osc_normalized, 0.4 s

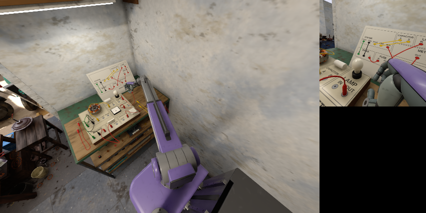R 829 -178 960, 7 55 -83, 96 18 20, 7, tips 18 29 104, 18 66 105, 6 36 86, -9 32 79, -18 32 70. Base. Head -42 50. Camera 14 118 1673, 48 -43 -76, -67 -74 0

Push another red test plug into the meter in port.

[0.123, -0.141, -0.072, -0.490, -0.377, 0.285, 0.85, 0.000, 0.000, 0.000, 0.000, 0.000, 0.000, 0.000, 0.000, 0.000, 0.000, 0.000, 0.000, 0.000, 0.000, 0.000, 0.000, 0.000, 0.000, 0.000, 0.000]
